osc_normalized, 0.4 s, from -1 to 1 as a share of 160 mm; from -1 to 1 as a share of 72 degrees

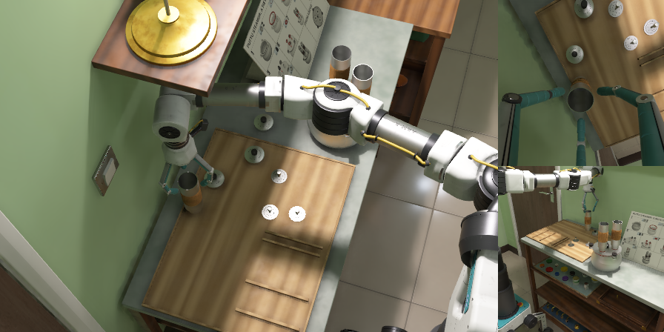R 726 -213 178, 0 0 -100, -54 84 0, 68, tips 0 -40 199, 35 20 200, -35 21 199. Base. Camera 277 490 1747, 17 -44 -88, -96 -29 -4

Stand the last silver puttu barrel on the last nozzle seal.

[0.004, 0.003, -0.077, 0.000, 0.000, 0.000, 0.36, 0.000, 0.049, 0.000, -0.046, -0.026, 0.000, 0.046, -0.026, 0.000, 0.000, 0.000, 0.000]
